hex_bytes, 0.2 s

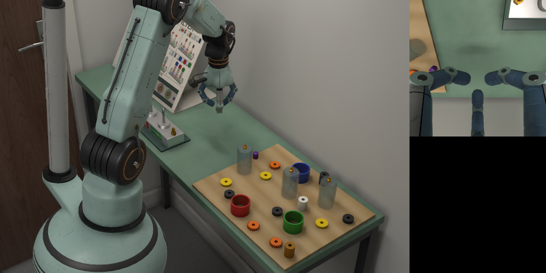R 31 1003 1525, 0 100 0, -8 0 100, 24, tips 0 -20 133, 17 10 132, -17 10 132. Base. Camera 1991, -1 59 81, 100 1 0

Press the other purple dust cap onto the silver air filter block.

63F67C87D7EC8127FFD59800800800800800800800800800800800800
